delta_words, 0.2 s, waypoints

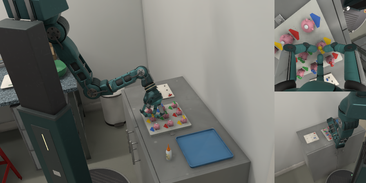R -12 901 1175, -6 100 -3, -69 -1 72, 21, tips 0 -19 136, 16 9 137, -16 9 137. Base. Camera 943, -6 53 84, 99 11 0

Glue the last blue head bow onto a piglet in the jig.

R right 2 up 17 away 10 cw 2 close 1t500500500i500500500m500500500 B500500500
